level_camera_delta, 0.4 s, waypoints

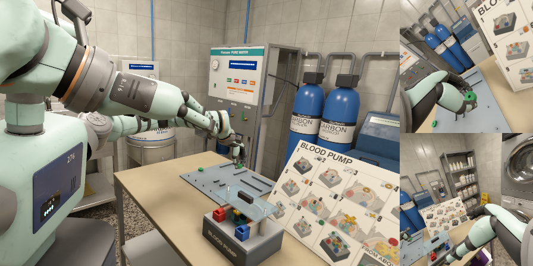R -28 79 319, 22 56 80, 96 4 -29, 81, tips 13 -10 103, 18 89 104, 3 90 105. L 162 354 814, 13 99 -9, -63 1 -78, 18, tips 13 -25 104, 20 -55 105, 5 -55 105. Base. Camera 516, 1 28 96, 100 -5 0

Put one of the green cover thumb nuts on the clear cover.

R500500499500500500500 L516472353500517500486t501485495i499506498m500509496 B500500500
